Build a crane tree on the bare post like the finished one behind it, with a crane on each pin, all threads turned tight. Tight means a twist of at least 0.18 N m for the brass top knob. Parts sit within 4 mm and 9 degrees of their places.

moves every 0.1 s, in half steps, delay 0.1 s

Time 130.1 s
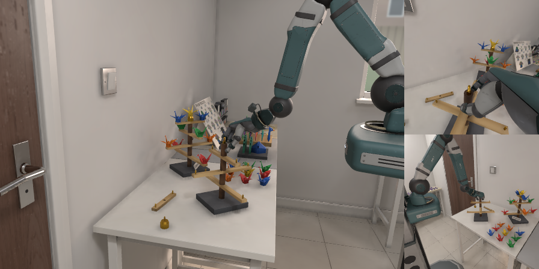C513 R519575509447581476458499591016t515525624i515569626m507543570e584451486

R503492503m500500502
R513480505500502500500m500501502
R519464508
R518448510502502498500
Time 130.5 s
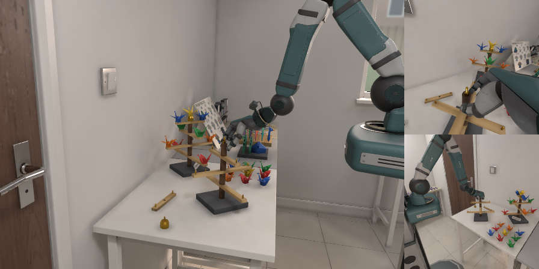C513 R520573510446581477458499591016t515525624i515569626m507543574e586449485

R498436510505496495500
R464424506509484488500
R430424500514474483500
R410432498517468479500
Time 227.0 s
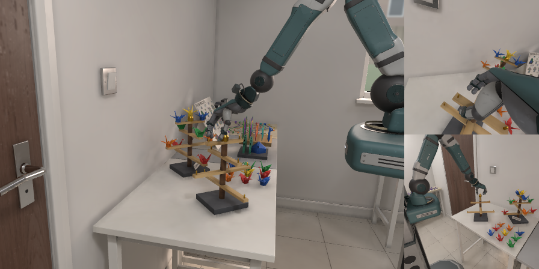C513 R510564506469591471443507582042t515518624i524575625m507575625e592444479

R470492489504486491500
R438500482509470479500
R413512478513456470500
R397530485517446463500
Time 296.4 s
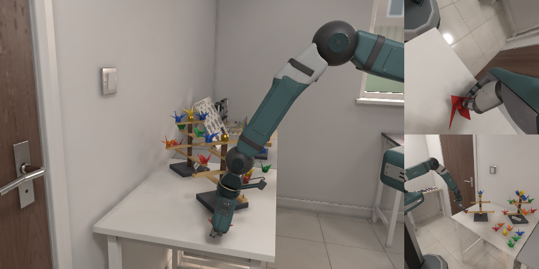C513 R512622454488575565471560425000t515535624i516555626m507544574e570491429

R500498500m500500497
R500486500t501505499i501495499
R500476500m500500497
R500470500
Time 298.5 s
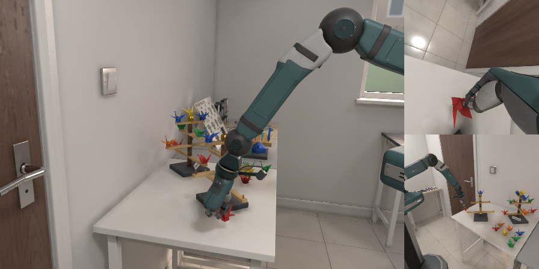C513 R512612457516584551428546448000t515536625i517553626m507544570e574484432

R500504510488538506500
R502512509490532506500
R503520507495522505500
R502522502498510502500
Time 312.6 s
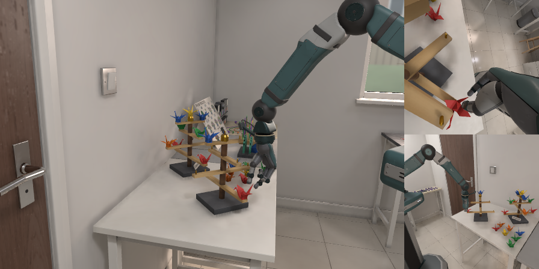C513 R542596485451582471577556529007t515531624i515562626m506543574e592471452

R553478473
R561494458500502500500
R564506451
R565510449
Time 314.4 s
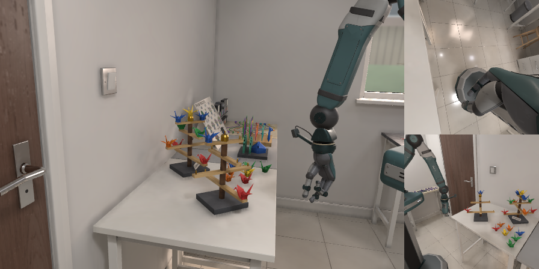C513 R578596459450582472579556526007t515531624i515562626m506543574e606454444

R502502502 B519499468
B525499458
R502500502 B531499449
R502500502 B536498441
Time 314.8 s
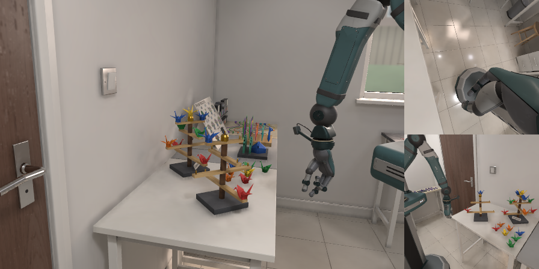C513 R582596472448582477581556519007t515531624i515562626m506543574e608454455

B540498433
B543497427
R502500502 B546497423
B548496419
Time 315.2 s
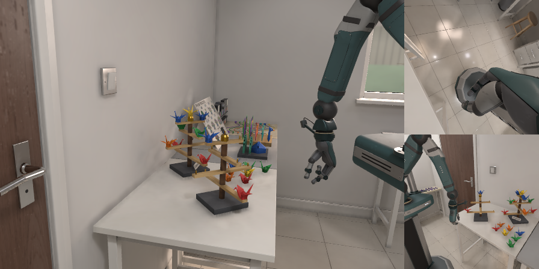C513 R594597500445582487583556504007t515531624i515562626m506543574e617454478

B549496419
B549496419
B548496422
B546496423
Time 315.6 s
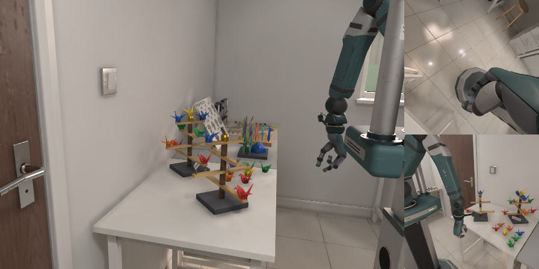C513 R617597531443582500581556484007t515531624i515562626m506543574e634454504

B543497428
B540497435
B536497441
B531498449
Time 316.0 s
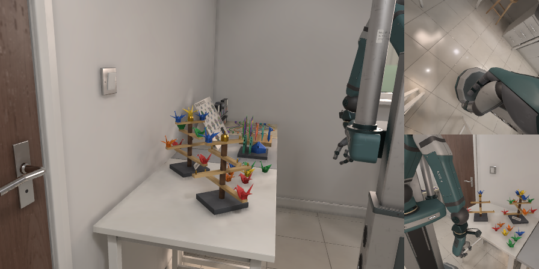C513 R644597554445582512576556467007t515531624i515562626m506543574e654454524

B525498460
R497498497 B519499469
B513499479
B506499489
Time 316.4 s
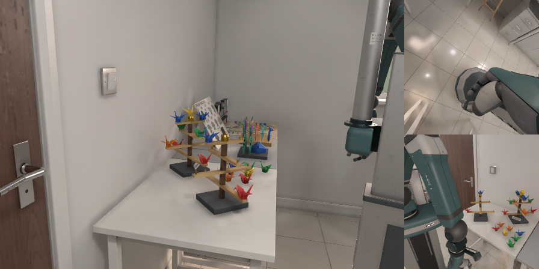C513 R662597565447582519571556457007t515531624i515562626m506543574e668454533

B502499498
R497500497 B501499506
B503499514
B505499523
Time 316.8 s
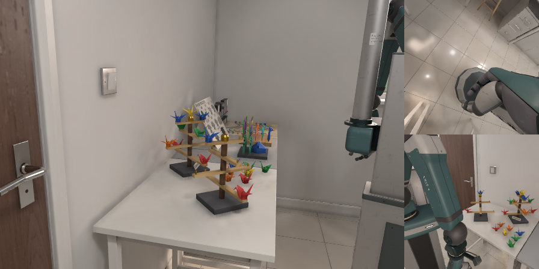C513 R663596566447582520571556457007t515531624i515562626m506543574e669454535

B506499531
B507499539
R498500500500498500500 B509500546
B511500553
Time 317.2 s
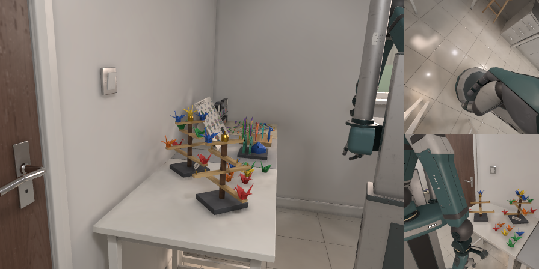C513 R657597568446582516573556462007t515531624i515562626m506543574e665454537

B512500559
B513500565
B514500571
B515500577
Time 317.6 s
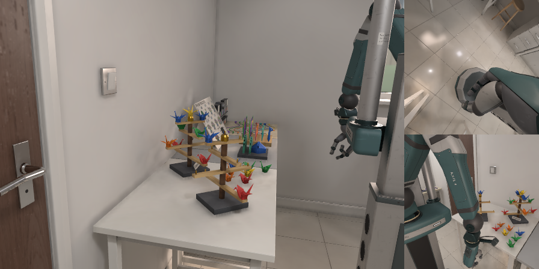C513 R642597570444582506579556476007t515531624i515562626m506543574e656454541

B516501582
B516501586
R498498500 B517501588
B518501590
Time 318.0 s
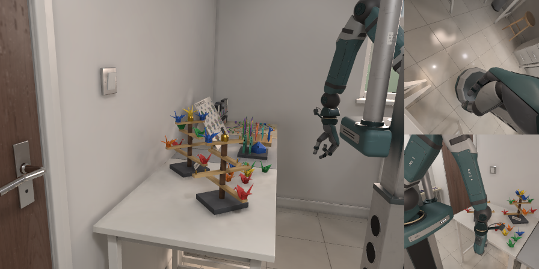C513 R623597569444582494583556493007t515531624i515562626m506543574e642454544

R500500500 B518501592
B518501594
B518501593
B518501593
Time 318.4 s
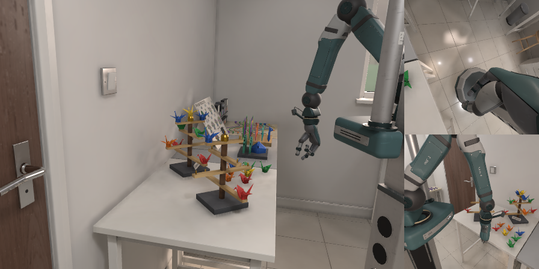C513 R602597562447582480582556514007t515531624i515562626m506543574e627454543

B518501592
B518501589
B517501586
B516501583
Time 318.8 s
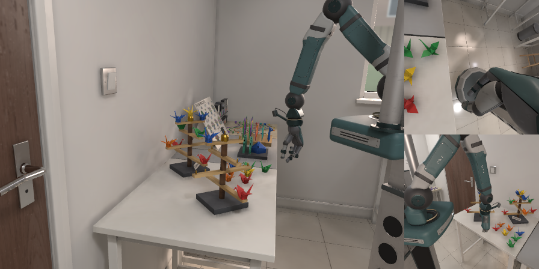C513 R583597551454582467576556534007t515531624i515562626m506543574e613454539

B516501579
B515501574
B514501569
B512501563
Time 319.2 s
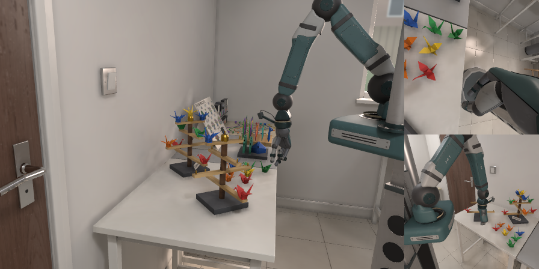C513 R570597538462582458566556550007t515531624i515562626m506543574e601454532

B511501556
B510501548
R502500502 B509501540
B507500533
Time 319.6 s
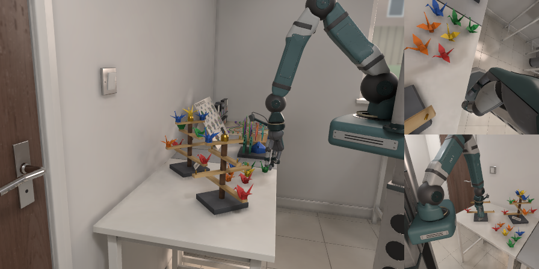C513 R562597526469582452557556560007t515531624i515562626m506543574e594454525

B505500526
B504500517
R500500502 B502500509
hold
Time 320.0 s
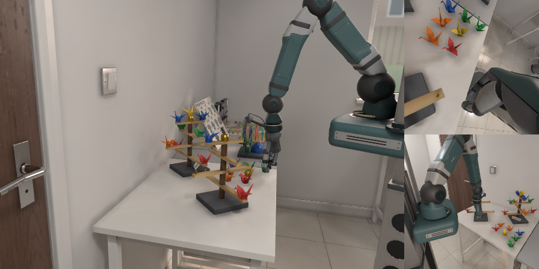C513 R559597520473582450552556564007t515531624i515562626m506543574e590454522

hold
hold
hold
R501496506500502500500 B500500500
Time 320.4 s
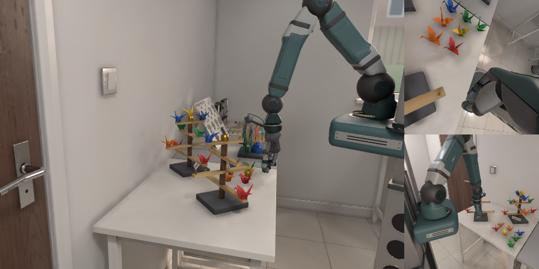C513 R559597520473582450552556564007t515531624i515562626m506543574e590454521

R501492515500506500500
R504496538500512502500
R503504560501518504500
R505512579501526504500
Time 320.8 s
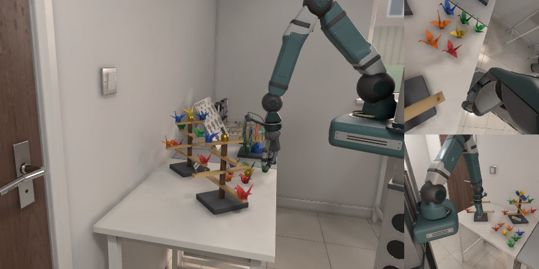C513 R559596523471582451554556562007t515531624i515562626m506543574e591453524

R504516589501530506500
R506520592503528507500
R504520591503528507500
R503522593503528505500
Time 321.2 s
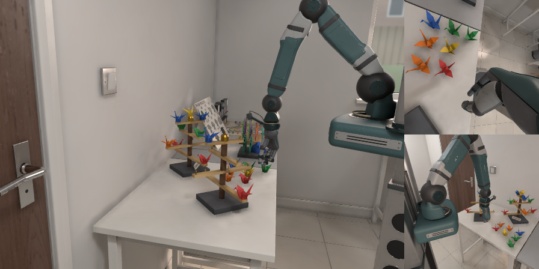C513 R559599542459581459563558551007t515531624i515562626m506543574e591456535

R501524593503526505500
R500528582503522505500
R497534567503516505500
R493536539
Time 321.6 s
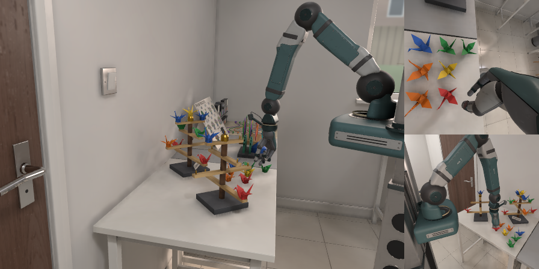C513 R559604561449580469570560540007t515531624i515562626m506543574e592461548

R492532517
R493520505
hold
R500500500500502500500
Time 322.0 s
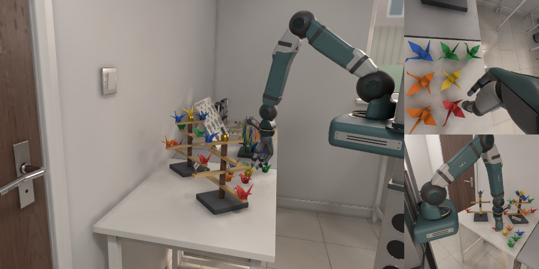C513 R558610567447580471570560538007t515531624i515562626m506543574e589467553

hold
R500500498
hold
hold
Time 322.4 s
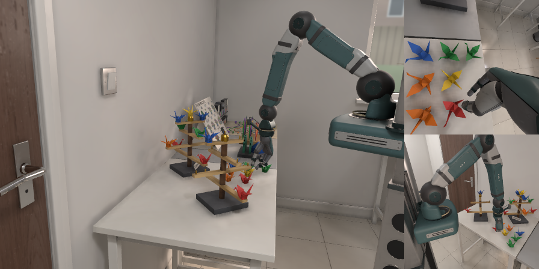C513 R558610567447580471571560538007t515531624i515562626m506543574e589467553

R498508500500498500500
R495520497
R491528494500498500500
R489532493500498500500
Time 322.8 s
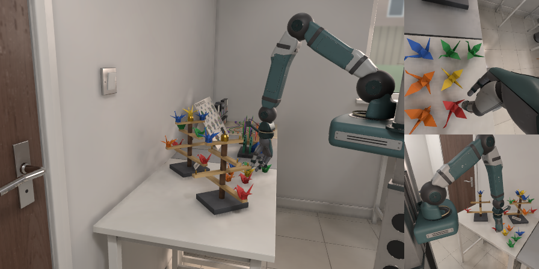C513 R557613566447580471570560538007t515531624i515562626m506543574e588469553

R487532493500496500500
R486528491500494500500
R483524492
R488520491500496500500
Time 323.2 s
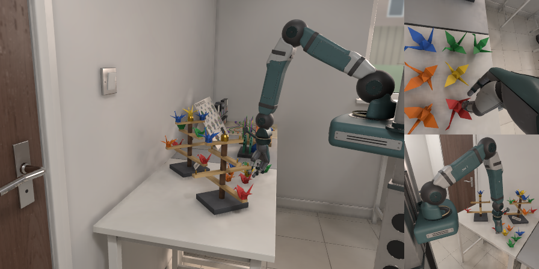C513 R554619564449580469569560541007t515531624i515562626m506543574e583474553

R493512496
hold
R500500500
hold
Rt500504500i501494500
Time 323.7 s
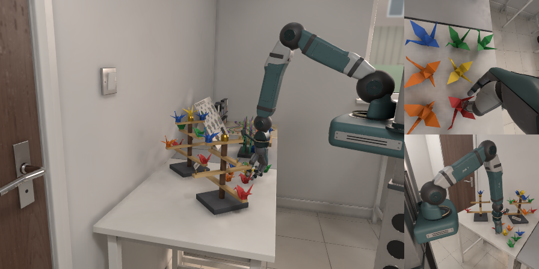C513 R553622564449580468568560541007t515531624i515562626m506543574e581477553

hold
Rt500504500i501494499
Rt500504500i501494499
Ri500495500
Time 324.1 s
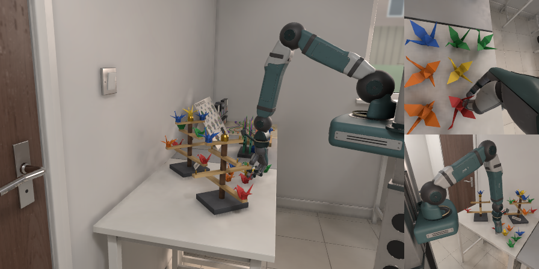C513 R553622564449580469568560541000t515535624i517556625m506543574e581477553

Rt500499500i500499500
Rt500502499i500498499m500500499
Rm500500497
R500496500t500506499i500497499
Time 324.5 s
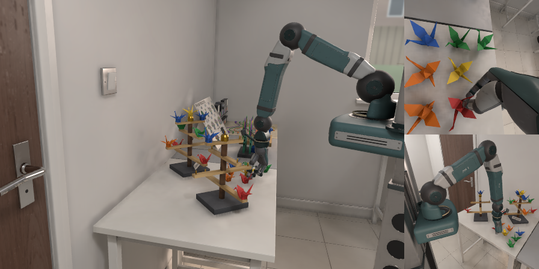C513 R553622564449580469568560541000t515535624i516554625m506543573e581477553

R498476500500498500500t500505499m500500497
R495452497500490500500
R481440492502474502500i501496499
R469442485502456502500m500500499
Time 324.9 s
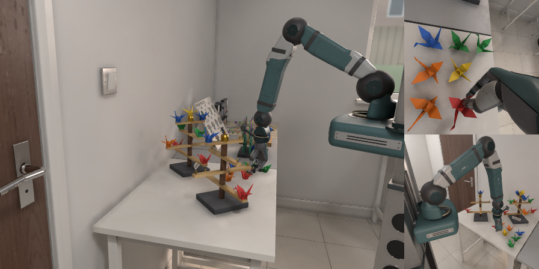C513 R552617563450580467567560543000t515537624i516555626m507543570e583473552

R460454479500442500500
R454464477500436500500
R450472478502432500500
R448478476502430500500
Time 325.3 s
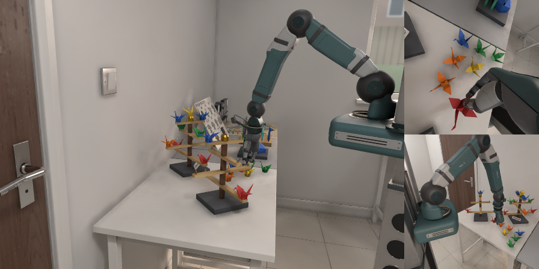C513 R544606558468580449541560568000t515537624i517554626m507543569e585467546

R448482476502430500500
R448484476502430500500
R448486476502430502500
R448486476502430502500
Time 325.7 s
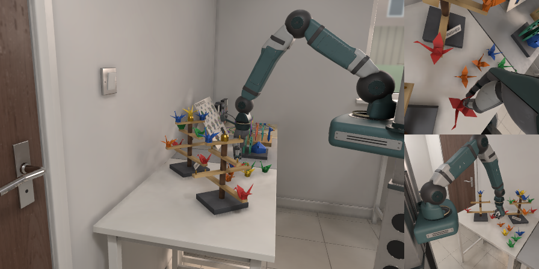C513 R534602553497580440502560580000t515537624i517554626m507543569e582468542

R448486476502430500500
R450486476502432500500
R450486476502432500500
R450486476502430502500
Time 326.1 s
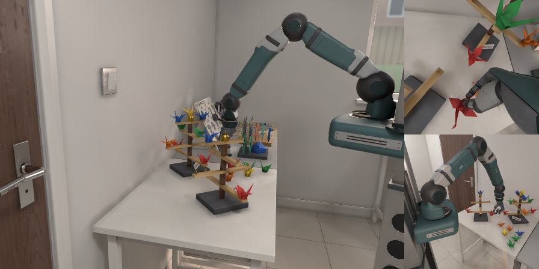C513 R524599548525581447462559572000t515537624i517554626m507543569e578471539

R452488477502430502500
R452486477502432502500
R454488475502432500500
R452488475504430501500
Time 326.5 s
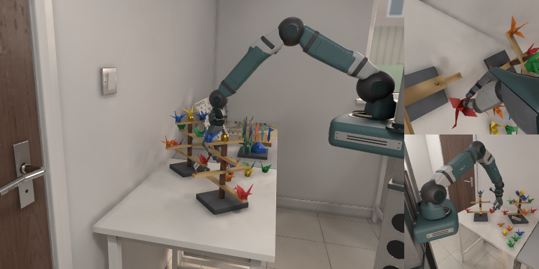C513 R515596544547582467432557545000t515537624i517554626m507543569e574475535

R455488473504430501500
R457488474503430503500
R459492474504430501500
R459494474504432501500
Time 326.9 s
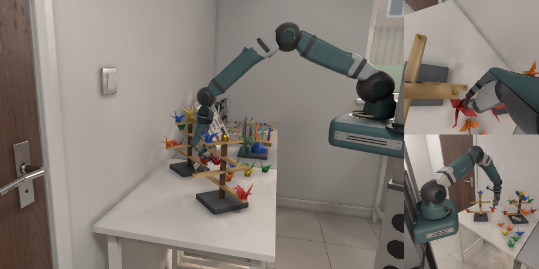C513 R506594539556583496417556507000t515537624i517554626m507543569e570480530

R463500475504438501500
R470506479504446501500t501503500
R479514485502460500500
R488518491502476500500
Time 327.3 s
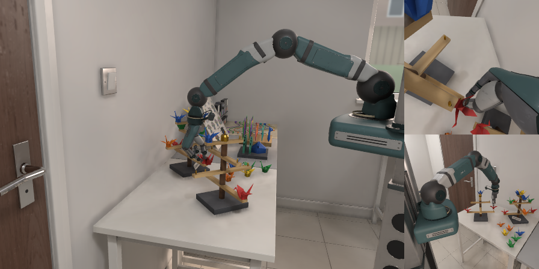C513 R498594535552583522422556473000t515537625i517554626m507543569e567486526

R495512497500490502500
hold
R500500500500500500500
hold
